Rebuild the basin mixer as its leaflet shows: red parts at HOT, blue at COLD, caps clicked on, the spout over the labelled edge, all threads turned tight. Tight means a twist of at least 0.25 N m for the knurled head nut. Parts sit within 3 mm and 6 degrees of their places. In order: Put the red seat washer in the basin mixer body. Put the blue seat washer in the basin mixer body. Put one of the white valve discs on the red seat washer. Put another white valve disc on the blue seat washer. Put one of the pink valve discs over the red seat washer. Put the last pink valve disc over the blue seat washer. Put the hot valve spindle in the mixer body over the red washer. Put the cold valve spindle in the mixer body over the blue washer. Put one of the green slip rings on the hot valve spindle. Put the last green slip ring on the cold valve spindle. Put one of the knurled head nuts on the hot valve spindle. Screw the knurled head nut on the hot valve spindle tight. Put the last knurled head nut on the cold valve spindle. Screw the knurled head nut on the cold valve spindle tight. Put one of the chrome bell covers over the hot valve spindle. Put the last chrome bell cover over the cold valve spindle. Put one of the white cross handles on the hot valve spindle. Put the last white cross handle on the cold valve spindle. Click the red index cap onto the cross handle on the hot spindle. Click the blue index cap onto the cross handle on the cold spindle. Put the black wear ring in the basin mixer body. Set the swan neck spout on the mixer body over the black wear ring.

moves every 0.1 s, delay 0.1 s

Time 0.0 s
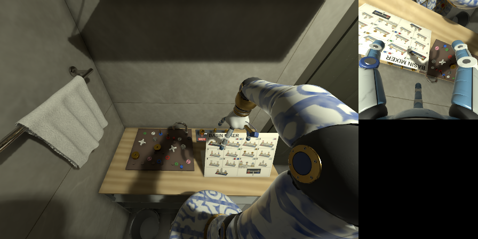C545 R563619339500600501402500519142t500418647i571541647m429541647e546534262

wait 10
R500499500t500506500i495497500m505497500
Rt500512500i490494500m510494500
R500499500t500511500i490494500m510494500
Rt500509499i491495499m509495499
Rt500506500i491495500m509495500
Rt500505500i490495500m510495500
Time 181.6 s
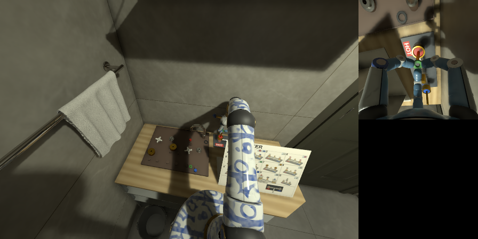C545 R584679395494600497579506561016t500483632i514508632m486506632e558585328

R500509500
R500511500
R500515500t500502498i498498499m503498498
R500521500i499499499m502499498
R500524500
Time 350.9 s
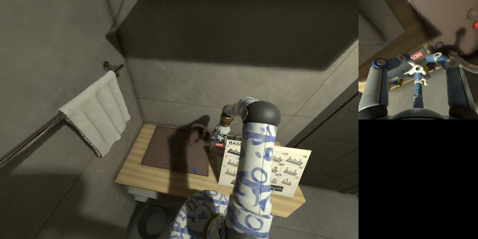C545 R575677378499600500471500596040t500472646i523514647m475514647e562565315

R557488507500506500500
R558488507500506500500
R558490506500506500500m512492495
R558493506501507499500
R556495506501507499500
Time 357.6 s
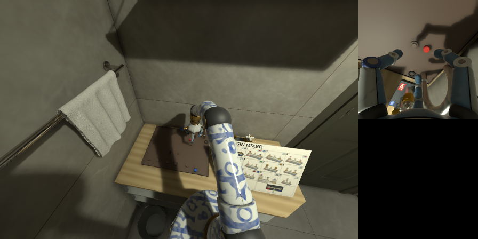C545 R527689392501600499526501596076t500455647i539523647m460523647e533580326

R487514507501504501500
R495508503
R499503501
hold
hold
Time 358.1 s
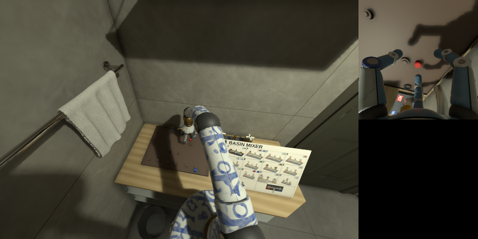C545 R519696396500600500533500595076t500455647i539523647m460523647e528588329

hold
hold
R501508499
R502515499
R501516499
R501512500
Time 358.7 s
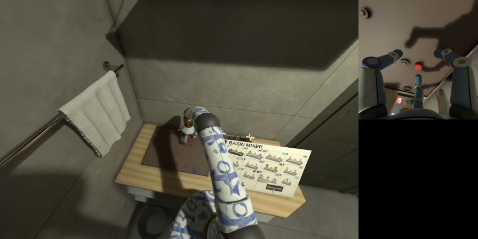C545 R520699395500600500533500595076t500455647i539523647m460523647e528590329

R500508500501500500500
R500505500
R498502499
R497501499
R493501499m501499500
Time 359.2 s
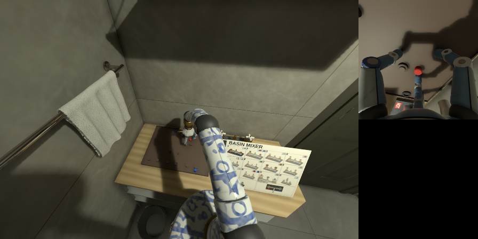C545 R519703395500600500533499595077t500455647i539523647m459524647e528592330

R490501498m502498500
R488501497m503498499
R488501497m504497499
R490501498
R494500499i502500500m501499500
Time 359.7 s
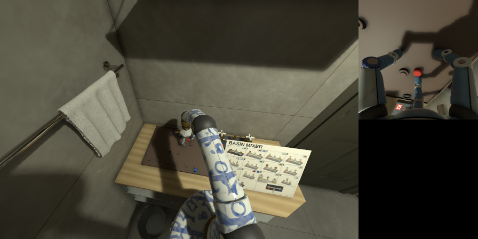C545 R515703394500600501533499595075t500455647i538523647m460523646e525592330

R500496500m499501501
R506491501i503500500
R512487503i501500500
R515485503
R512486503
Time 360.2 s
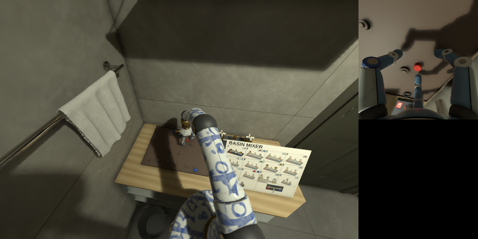C545 R517699395500600501533499595076t500455647i540523647m460523647e527589329

R508490502
R504495501
hold
R500499500
hold
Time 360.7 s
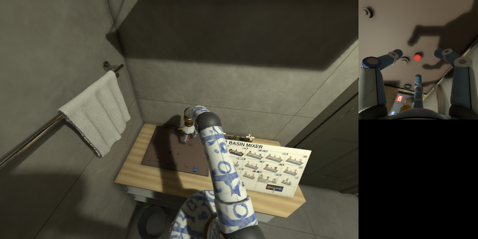C545 R520696395500600500533500595076t500455647i540523647m460523647e529587328

hold
R501501500t500503500i498499500m503499500
R501502500t500505500i496498500m504497500
R501502500t500505500m505497500
R501502499t500506500i496497500m505497500
R501502499499500500500t500506500i496497500m505497500
R500502500t500506500i496497500m505497500
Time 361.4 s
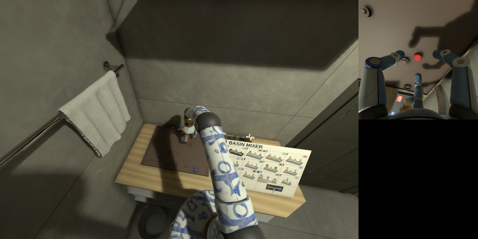C545 R520697395500600500533500595064t500461647i536521647m465520647e529588329

R500503500500500500500t500506500i495498500m505497500
R500503499t500506500i495498500m505497500
R500503500t500506500i495498500m506497500
R500502500t500506500i495497500m506497500
R500502500t500506500i496497500m506497500
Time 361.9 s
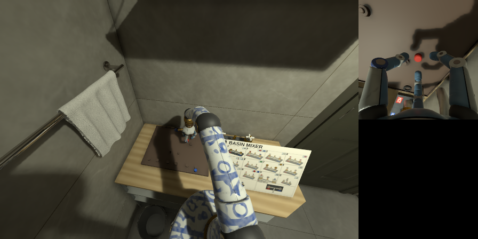C545 R520698395500600500533500595047t500471647i529517647m473516647e529589329

R500503500t500506500i496497500m506497500
R500506500t500506500i495497500m506497500
R500509500t500506500m506496500
R500508500t500506500i495497500m506496500
R500507500t500506500i495497500m506496499
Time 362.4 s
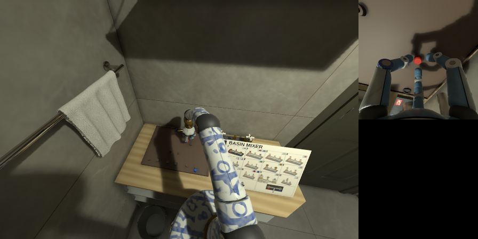C545 R520702395500600500533500595029t500480647i523513647m481511647e529592330

R500505500t500506500i495497500m506496499
Rt500506500i495497500m506497500
Rt500506500i495497500m505497500
Rt500502499i497499499m502499499
R500501499t500505497i493496496m506496496
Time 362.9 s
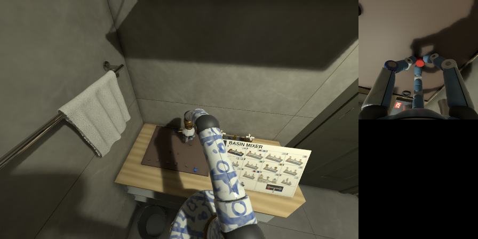C545 R520703396500600500533500595016t500488648i518510648m487507648e528592330

Rt500508495i489494494m510494493
Rt500509495i488493494m512493493
Rt500508496m511495494
hold
hold
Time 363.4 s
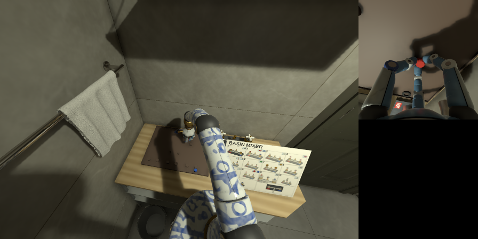C545 R520703395500600500533500595013t500489646i517510646m489506646e528592330

R501493500
R503485499
R511479493
R522476487
R537473484501500500500
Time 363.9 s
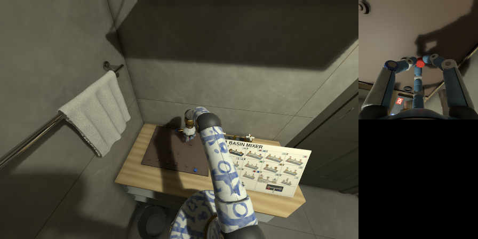C545 R524697393500600500533500595013t500489646i517510646m489506646e531584327

R549471484
R555471487500500501500
R557472493500500501500
R558473499
R559473504501500500500
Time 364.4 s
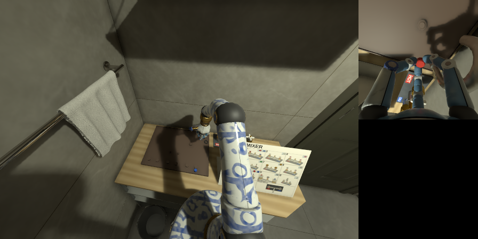C545 R547683387499600502533498595013t500489646i517510646m489506646e544571321

R558474509
R557476512501500500500
R548482514
R538489513t500507497i488494494m511496495
R524497509
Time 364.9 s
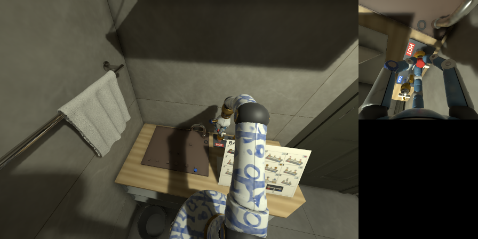C545 R578670392498600504533497595013t500489646i517510646m489506646e560572320

R513502506501500500500
R505504503
hold
hold
hold
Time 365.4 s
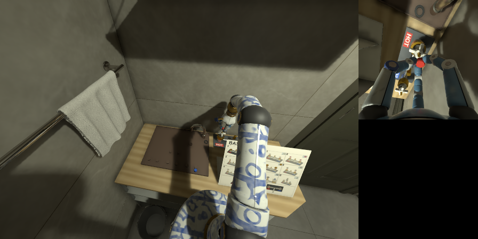C545 R584671394498600504532497595013t500489646i517510646m489507646e563574321

hold
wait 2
R499506499t500512493i481490489m518492489
R499512499t500518489i474486483m525488483
R500513500t500518489i473485482m525488482
R500510500
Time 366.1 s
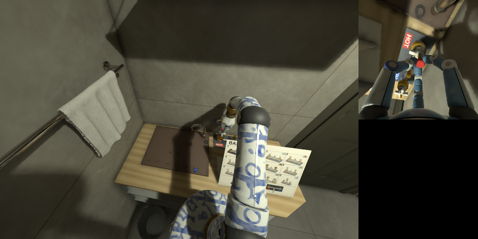C545 R584674394498600504532497595012t500490645i517510646m490506645e563575321

R500507499
R500507499
R500507500
R500507500
R500507500
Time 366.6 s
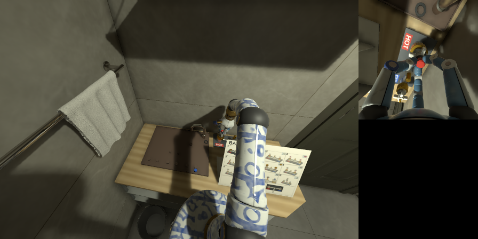C545 R584679394499600504532497595011t500490645i517510646m490506645e563577323

R499506500
R499505500
R499507500
Rm524490484
R499506500
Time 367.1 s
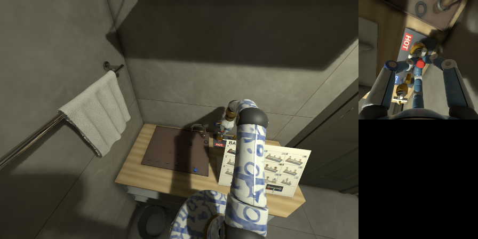C545 R584680394499600505533496594011t500490645i517510646m490506644e563578323

R499503500
R499500500
R499499500
R499498500
hold
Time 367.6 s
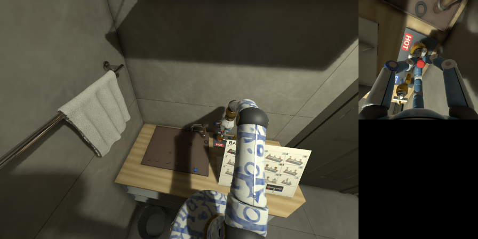C545 R584679393499600504533497594011t500490645i517510646m490506645e563577323

R499498500
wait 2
Rt500509495i485492492m513495493
Rt500499500i499500500m501500500
Ri501500500m499500500
Rt500499500i501500500m499500500
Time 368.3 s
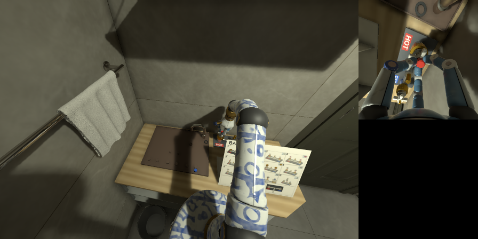C545 R584679394499600504532497595015t500489646i518511646m488507646e563577323

Rt500499500i501501500m500500499
Rt500498500i502501500m499501499
Rt500497500i503501500m499501499
Ri502501500m499501499
Ri499500499
Ri497499500
Rt500500499i496498499
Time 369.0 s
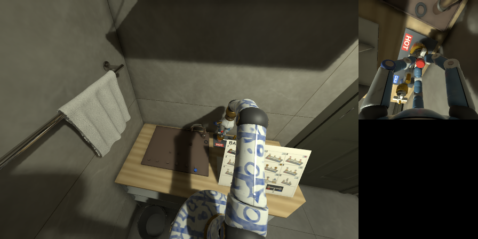C545 R584679394498600504532497595021t500485646i520512646m485508645e563577323

Rt500497500i497498500m499501501
Rt500496500i499499500
Ri499499500
hold
R500495500t500494501i504502500m494503501
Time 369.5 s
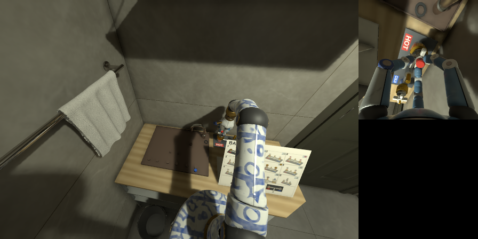C545 R584679394498600504532497595023t500481646i518511646m484509646e563577323

R500487499t500488501i510505500m489506501
R496483495500501500500t500487501i512507500m488507501
R488484489499503500500t500491500i508505500m491505500
R476490480499506500500i504502500
R462499470499509500500
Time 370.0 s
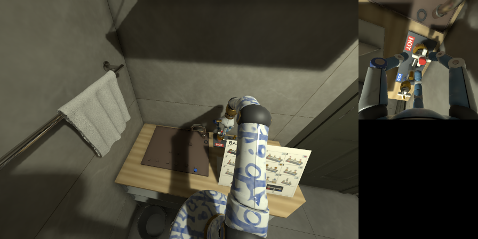C545 R580672391499600504535497593050t500467647i529517647m472516647e561572320

R455507462498512500500
R454512459498513500500
R455515458498514500500
R457517457498515500500
R459519457498516500500
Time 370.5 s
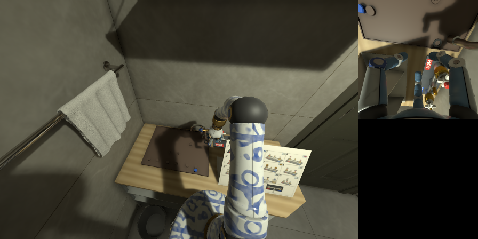C545 R557678370500600503556498583052t500466647i530517647m471517646e548559312

R461520455498517500500
R463522454498517500500
R465523453498518500500
R472522459498517500500
R480520468499513500500
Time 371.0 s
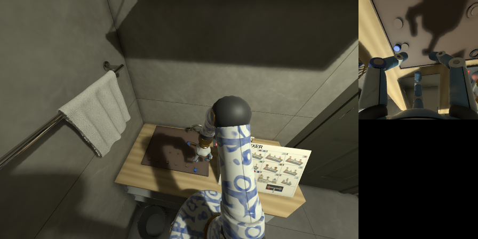C545 R535691345500600500581499558052t500466647i530517647m471517646e532556307

R489516480499508501500
R495511491499504501500
R499506497
hold
R500500500500500500500
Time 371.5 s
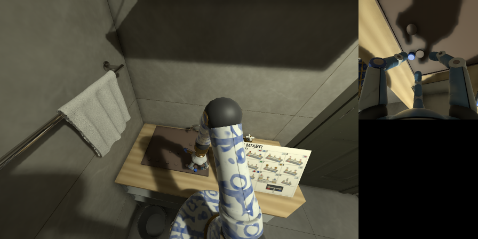C545 R532696339500600500586500552052t500466647i530517647m471517646e530558309

hold
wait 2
R500508499
R500515498
R499516499
R499512499
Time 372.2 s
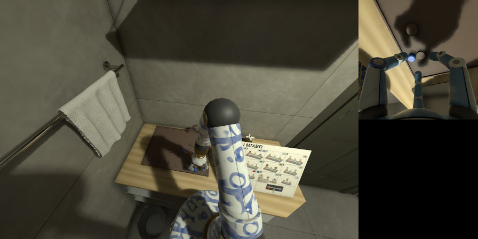C545 R532699339500600499586500552052t500466647i530517647m471517646e530560311

R500508499501500500500
R501505500
R502502501
R505500501
R509500502i500501500
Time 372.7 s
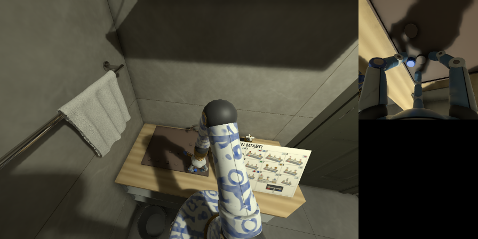C545 R532703339500600500586500552052t500466647i530516646m471516646e531563314

R513500503
R515500503
R514500503
R511500502
R507499501m500501500
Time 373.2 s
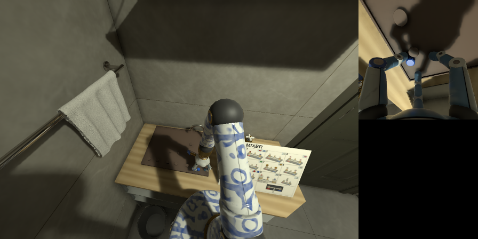C545 R538703340500600500586500552052t500466647i530517646m471516646e535563315

R502496498
R498492496
R496487494
R495485492
R496487493
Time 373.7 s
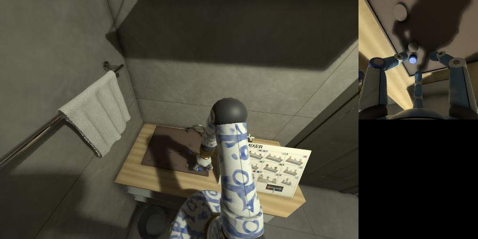C545 R539699338500600500586500552052t500466647i529517646m471517646e535559311

R497490496
R498494498
hold
R500500500
hold
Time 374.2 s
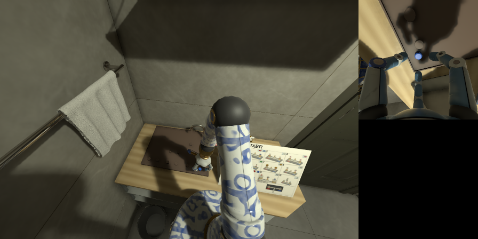C545 R538696337500600500586500552052t500466647i529517646m471517646e534557309

hold
hold
R499501500500506500500t500505500i496498500m504497500
R499503501500511500500
R499504501500510500500t500505500i496498500
R499505500499506500500t500505500i496498500m504498500
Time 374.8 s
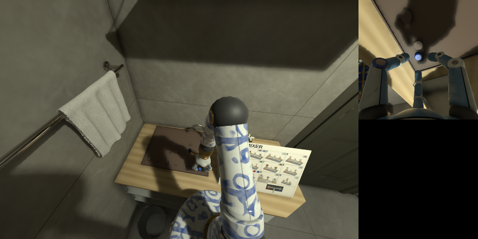C545 R538697337500600500591500542043t500471647i526515646m474515646e533557310

R499509499500503500500t500505500i496498500m504498500
R500512500t500505500i496498500m504498500
R500512500t500505500i496497500m504498500
R500510500t500505500i496497500m504498500
R500507500t500505500i496497500m504498500
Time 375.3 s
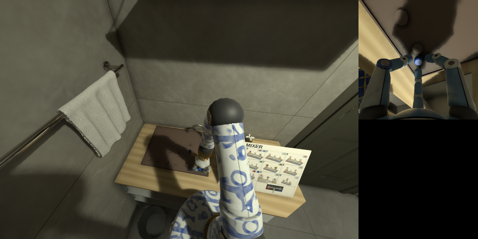C545 R537702337500600500592500539029t500479647i520512646m480512646e534562314

R500504500t500505500i496498500m504498500
Rt500505500i496498500m504498500
Rt500505500i496498500m504498500
Rt500505500i496497500m504497500
Rt500505500i495497500m504497500
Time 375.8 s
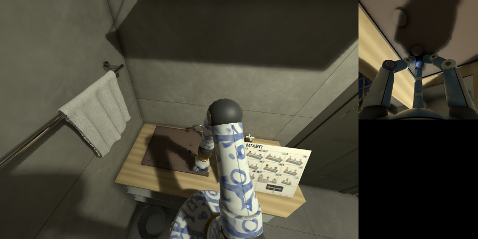C545 R537703337500600501592500539019t500486647i517510647m485509647e534562314

Rt500501500m500499500
Rt500503498i495497497m504497498
Rt500506496i491495495m508495495
Rt500509495i488493493m512493493
R500499500
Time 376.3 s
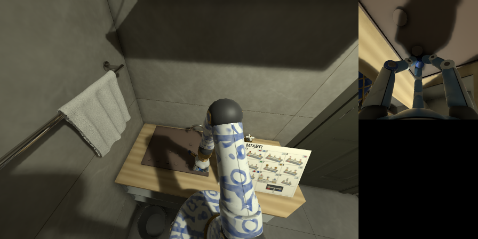C545 R537703337500600501592500539015t500488646i515509646m486508646e534562314

R500493500m510494495
R501487503
R503482514
R505480527
R511479540499500500500
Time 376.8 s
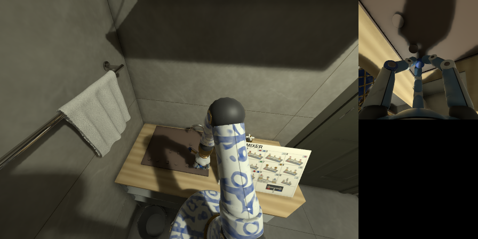C545 R538696343500600500592500539014t500488646i515509646m486508646e533559311

R518478548
R526478550
R532479547
R538480543
R544482538
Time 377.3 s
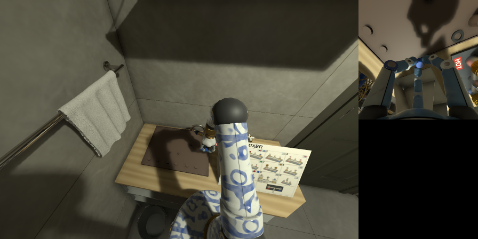C545 R551686365500600499592501539014t500488646i515509646m486508646e537561314

R548483533
R551483529
R554484524
R556485519
R557486515
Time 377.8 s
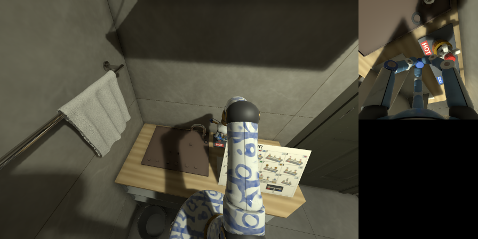C545 R581676381500600499592501539014t500488646i515509646m486508646e553569320

R558487512m511495495
R559489509
R560490506
R560491503
R559493501
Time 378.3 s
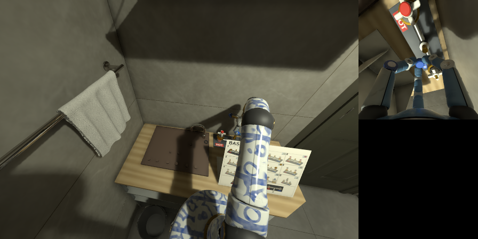C545 R613670385500600499592501539014t500489646i515509646m487508646e571580322

R551497499
R541500499501501500500
R526502499
R514504499
R505504500
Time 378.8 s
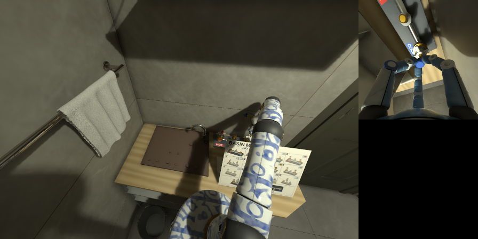C545 R631670384499600499592501539014t500489646i515509646m487508646e583592321

R502502500
R501501500
hold
hold
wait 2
R500505500503500500500t500513493i482491490m517491490
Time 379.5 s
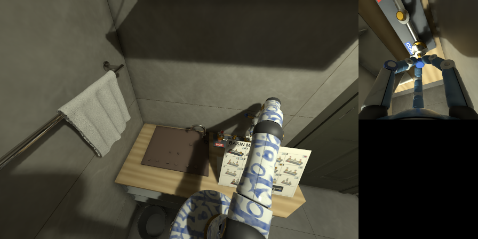C545 R632671384500600500592500539014t500489646i515509646m487508646e583592321

R499510499505500500500t500519489i475486483m524486483
R499510499505500500500t500519489i474486483m525486483
R499509500504500500500
R499508500i474486482
R500507500
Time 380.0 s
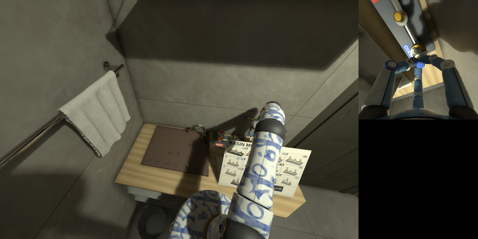C545 R631675384500600506592498539012t500490645i515509646m488507645e583588320

R500507500
R500507500
R500507500
R500508500
R500510500i474486483m523489485
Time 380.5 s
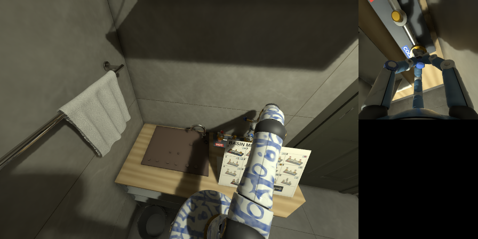C545 R632678385500600507592497539012t500490645i515509646m488506645e583590321

R500509501
hold
hold
R499502500
R499499500
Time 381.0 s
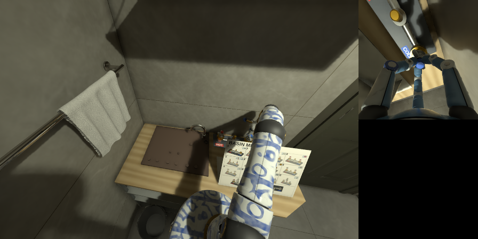C545 R632679385500600507592497539012t500490645i515509646m488506645e583590321

R500498501
R500497501
hold
hold
hold
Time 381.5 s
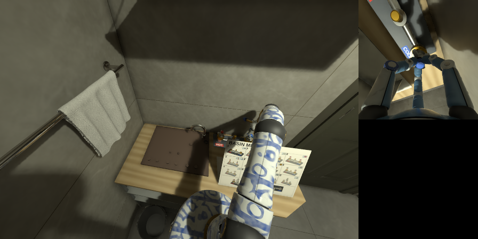C545 R631678384500600506592498539012t500490645i515509646m488507645e583590320

R499501500
R499503500
R500505500i474485482m524490484
R500505500
R500507500
